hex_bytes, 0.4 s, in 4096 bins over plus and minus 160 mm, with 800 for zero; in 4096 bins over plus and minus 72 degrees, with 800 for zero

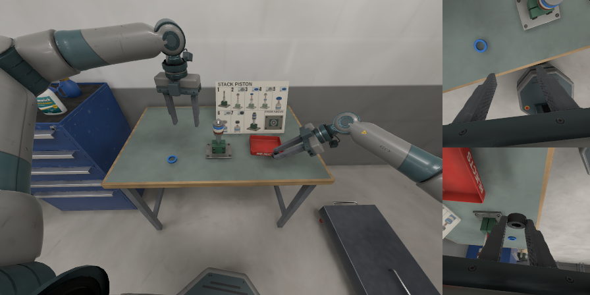R 243 505 461, -70 71 12, -18 -1 -98, 32. L -131 346 476, 0 100 0, 99 0 -15, 72. Base. Head 8 45. Camera 1417, 0 71 70, 100 0 0

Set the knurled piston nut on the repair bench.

97A780A18800800800D71AF5A1D87B800800800708800800800800800
